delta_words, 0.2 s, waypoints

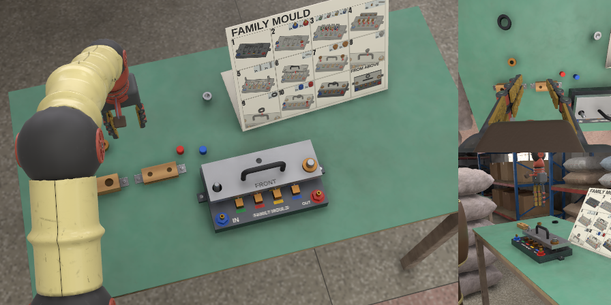R -233 1266 636, 1 100 0, 97 -1 24, 53. Base. Camera 1433, 1 91 41, 100 -1 0

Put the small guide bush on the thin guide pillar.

R left 82 down 61 away 12 tipleft 1 B500499500
